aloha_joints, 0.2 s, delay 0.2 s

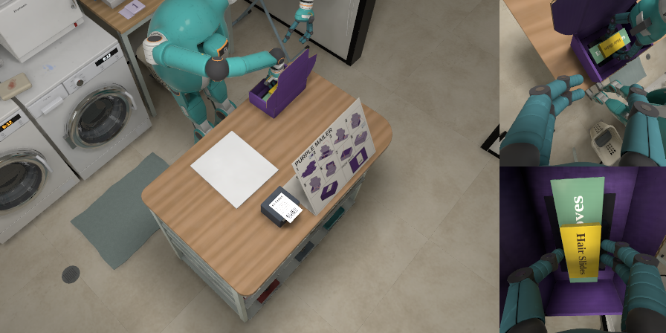R joints 110 22 -98 80 -71 65 78, 442 87 929, 0 8 -100, -100 5 0, 54, tips 0 -36 145, 12 35 146, -12 35 146. L joints 100 98 -86 113 -57 63 -96, 424 286 1073, 18 -43 -89, -61 -75 24, 68, tips 0 80 144, 12 -7 145, -12 -4 143. Torso joints 483. Base. Camera 1205 -1013 2575, -32 36 -87, 79 62 -4
[1.742, 1.716, -1.502, 1.974, -0.996, 1.095, -1.677, 0.54, 0.000, 0.080, 0.144, 0.012, -0.007, 0.145, -0.012, -0.004, 0.143, 1.922, 0.375, -1.703, 1.394, -1.245, 1.129, 1.360, 0.43, 0.000, -0.036, 0.145, 0.012, 0.035, 0.146, -0.012, 0.035, 0.146, 0.483, 0.000, 0.000, 0.000]

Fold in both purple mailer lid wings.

[1.741, 1.716, -1.502, 1.973, -0.996, 1.095, -1.677, 0.54, 0.000, 0.080, 0.144, 0.012, -0.007, 0.145, -0.012, -0.004, 0.144, 1.929, 0.379, -1.698, 1.396, -1.239, 1.137, 1.358, 0.47, 0.000, -0.039, 0.145, 0.012, 0.037, 0.146, -0.012, 0.038, 0.147, 0.483, 0.000, 0.000, 0.000]
